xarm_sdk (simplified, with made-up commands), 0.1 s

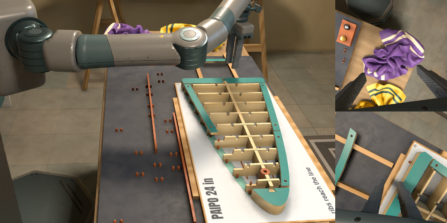R 731 -380 980, -1 0 -100, -20 -98 0, 33. L 639 173 1105, 0 0 -100, 0 100 0, 128. Base. Camera -235 -1266 1620, 50 66 -56, 81 -58 4
right.set_servo_cartesian([730.6, -379.5, 979.7, 179.9, 0.3, -11.5])
right.set_gripper_position(222)
left.set_servo_cartesian([638.7, 172.7, 1105.4, 179.9, -0.1, 180.0])
left.set_gripper_position(850)
base.move(0.0, 0.0, 0.0)

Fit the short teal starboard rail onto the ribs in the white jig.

right.set_servo_cartesian([764.8, -310.5, 979.4, 180.0, -0.1, -20.5])
left.set_servo_cartesian([638.9, 173.1, 1105.2, 180.0, -0.1, 180.0])
base.move(-0.1, 0.0, 0.0)
